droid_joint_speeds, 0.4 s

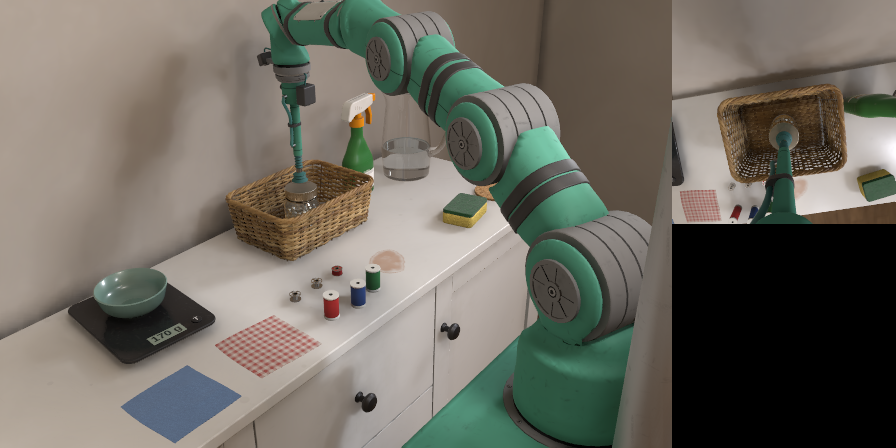R joints 20 56 5 37 -30 98 -50, 758 -248 114, 0 0 -100, 0 -100 0, 0. Torso joints 534. Camera -172 664 665, 60 -66 -45, -75 -66 -4

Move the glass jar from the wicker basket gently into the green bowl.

[0.00, -0.01, 0.06, 0.04, 0.05, -0.12, 0.05, 1.00, 0.000]
